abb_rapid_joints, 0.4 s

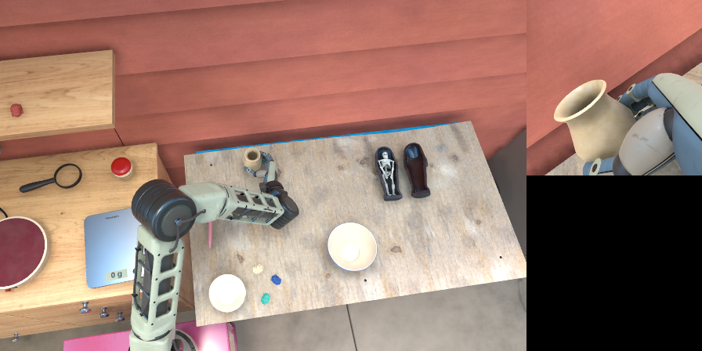R joints 14 40 -44 116 119 80 -61, 818 -410 812, 64 68 -35, 73 -68 0, 52, tips 14 10 105, 17 74 105, 3 74 105, -11 71 102, -23 70 92. Camera 248 -341 2026, 39 -7 -92, -14 -99 2
MoveAbsJ [14.4,39.6,-43.6,116.5,119.2,80.0,-61.0], vmax, fine, tool0;
g_MoveTo 51.8;
Set_thumb [13.6,9.6,104.6];
Set_index [17.3,74.3,105.3];
Set_middle [3.3,73.6,105.4];
Set_ring [-10.9,71.5,102.2];
Set_little [-23.0,70.0,91.5];

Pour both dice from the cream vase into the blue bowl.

MoveAbsJ [14.1,34.7,-45.7,116.0,115.4,78.1,-56.0], vmax, fine, tool0;
g_MoveTo 37.0;
Set_thumb [17.2,53.8,87.7];
Set_index [17.3,46.3,101.3];
Set_middle [4.1,59.0,102.5];
Set_ring [-9.9,64.8,101.5];
Set_little [-23.0,69.1,91.5];
